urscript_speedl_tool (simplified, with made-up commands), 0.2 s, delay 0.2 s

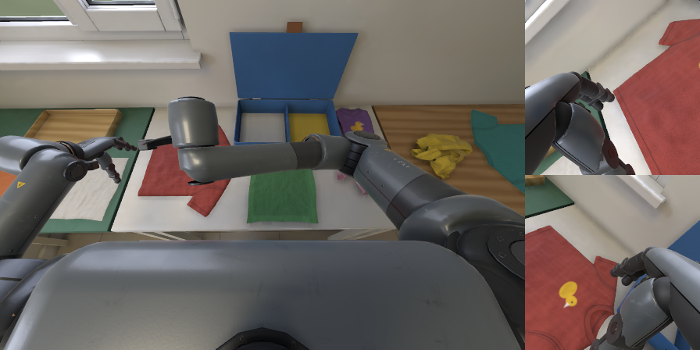R -169 408 289, -10 99 -6, -23 3 97, 96, tips 17 -13 122, 29 106 123, 6 107 125, -18 107 121. L -447 483 291, 0 100 0, 1 0 -100, 96, tips 17 13 122, 29 -106 123, 6 -107 125, -18 -107 121. Base. Head 0 63. Camera 625, 0 89 45, 100 0 0

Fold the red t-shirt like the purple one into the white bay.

right: speedl(in_tool([-0.060, 0.017, 0.112, -0.08, -0.15, 0.31]), a=5)
right: rq_move(0)
right: set_thumb([0.000, 0.000, 0.000])
right: set_index([0.000, 0.000, 0.000])
right: set_middle([0.000, 0.000, 0.000])
right: set_ring([0.000, 0.000, 0.000])
left: speedl(in_tool([0.000, 0.000, 0.000, 0.00, 0.00, 0.00]), a=5)
left: rq_move(0)
left: set_thumb([0.000, 0.000, 0.000])
left: set_index([0.000, 0.000, 0.000])
left: set_middle([0.000, 0.000, 0.000])
left: set_ring([0.000, 0.000, 0.000])
set_base([0.000, 0.000, 0.00])
set_head([0.00, 0.00])
